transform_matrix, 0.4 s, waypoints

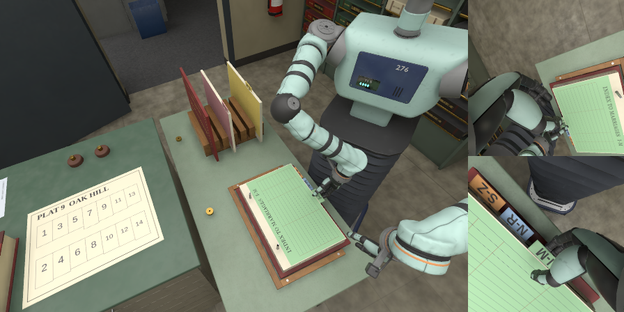R 348 -30 883, 72 -42 -55, -47 27 -84, 26, tips 12 22 105, 18 61 105, 4 60 105. L 546 126 1109, -20 -76 -62, 18 -65 74, 30, tips 12 -18 104, 17 -60 105, 3 -60 105. Base. Camera 860 62 1736, -45 -43 -78, -60 80 -9
right matrix: -0.506 -0.472 0.722 0.348 -0.863 0.274 -0.425 -0.030 0.002 -0.838 -0.546 0.883; gripper: 0.026; thumb: 0.012 0.022 0.105; index: 0.018 0.061 0.105; middle: 0.004 0.060 0.105
left matrix: 0.963 0.180 -0.201 0.546 -0.037 -0.649 -0.760 0.126 -0.268 0.739 -0.618 1.109; gripper: 0.030; thumb: 0.012 -0.018 0.104; index: 0.017 -0.060 0.105; middle: 0.003 -0.060 0.105
base: 0.000 0.000 0.000

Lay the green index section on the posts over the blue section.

right matrix: -0.505 -0.566 0.652 0.333 -0.863 0.332 -0.380 -0.020 -0.001 -0.755 -0.656 0.901; gripper: 0.021; thumb: 0.013 0.022 0.105; index: 0.017 0.055 0.105; middle: 0.004 0.056 0.104
left matrix: 0.963 0.180 -0.201 0.545 -0.037 -0.650 -0.759 0.127 -0.267 0.738 -0.619 1.109; middle: 0.004 -0.061 0.105
